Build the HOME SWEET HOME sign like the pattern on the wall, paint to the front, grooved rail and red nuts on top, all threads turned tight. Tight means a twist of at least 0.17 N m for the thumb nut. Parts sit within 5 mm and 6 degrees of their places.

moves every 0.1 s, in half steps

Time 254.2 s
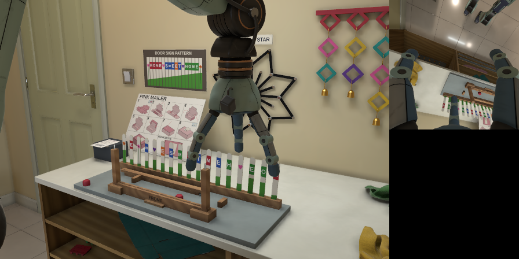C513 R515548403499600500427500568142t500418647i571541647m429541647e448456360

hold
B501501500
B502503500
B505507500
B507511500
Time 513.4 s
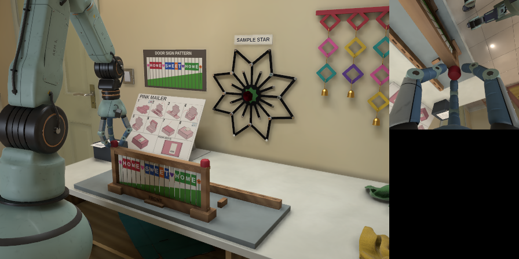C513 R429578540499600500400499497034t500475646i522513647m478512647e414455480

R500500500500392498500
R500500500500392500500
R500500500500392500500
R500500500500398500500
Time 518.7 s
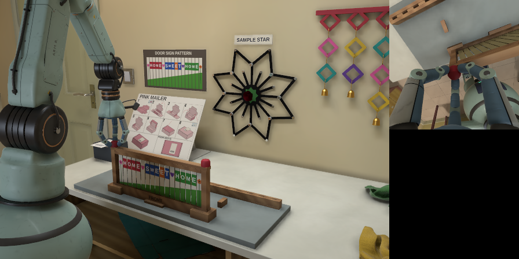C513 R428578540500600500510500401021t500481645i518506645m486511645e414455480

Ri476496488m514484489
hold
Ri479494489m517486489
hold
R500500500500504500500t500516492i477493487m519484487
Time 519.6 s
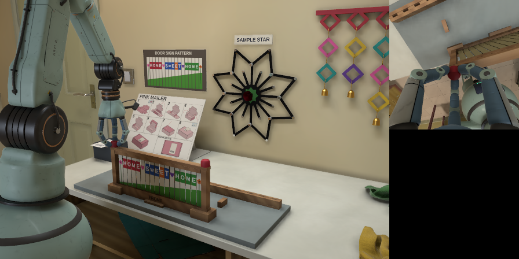C513 R429578540500600500512500401020t500482645i517507645m485510645e414455480

R500500500500516500500
Ri474495485m518482486
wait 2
Rt500509496i486496494m510491494
Rt500499500i500499500m501500500
Rt500498500i502501500m498501500
Rt500496500i503503500m496501500
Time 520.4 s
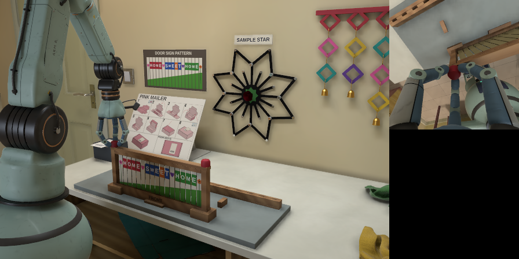C513 R428578540500600500505500400024t500479646i520507645m485512646e414455480

Rt500490500i508507500m489505500
Rt500485500i512510501m483507500
Rt500488501i509508501m487505501
Rt500494501i505505501m493503501
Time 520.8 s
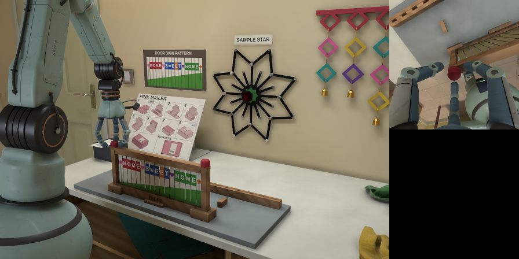C513 R429578540500600500505500400051t500466646i529515646m471517646e414455480

hold
hold
R500488500
R500468500
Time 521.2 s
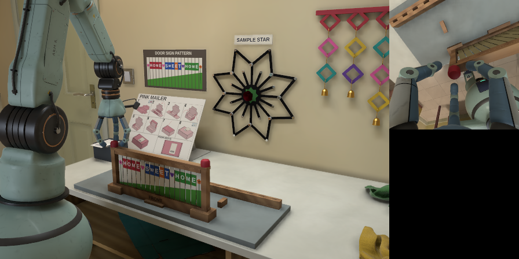C513 R429577540500600500505500400054t500465647i530517646m469518647e414455480

R500452500
R500444500
R497440496
R492432489
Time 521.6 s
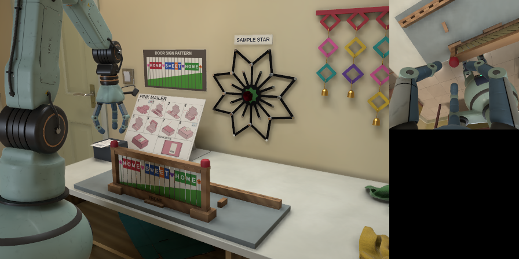C513 R428564540500600500505500400054t500465647i530517646m469518647e412453471

R486434482
R486444478
R486456482
R489468486
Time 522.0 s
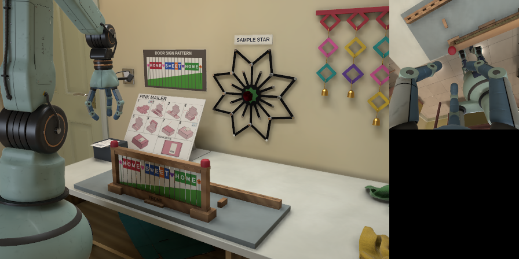C513 R425553535500600500505500400054t500465647i530517646m469518647e409452460

R492480491
R497488494
hold
R500498500
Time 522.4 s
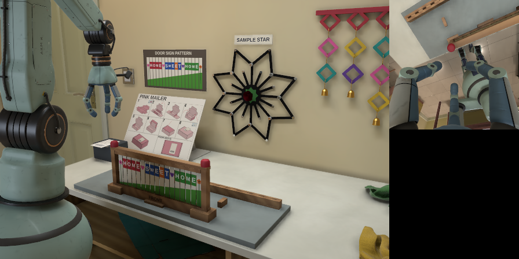C513 R424550534500600500505500400054t500465647i530517646m469518647e408452458

hold
hold
hold
hold
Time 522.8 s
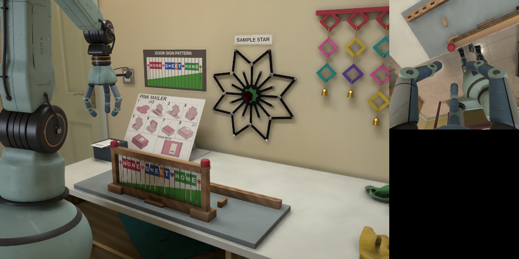C513 R424550534500600500505500400054t500465647i530517646m469518647e408452458

hold
hold
hold
hold
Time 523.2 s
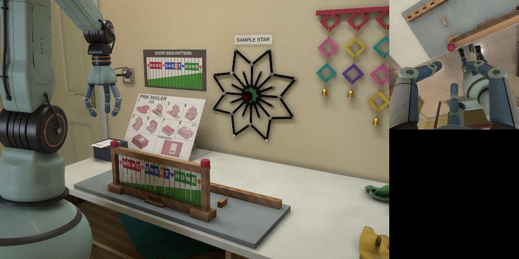C513 R424550534500600500505500400054t500465647i530517646m469518647e408452458

done
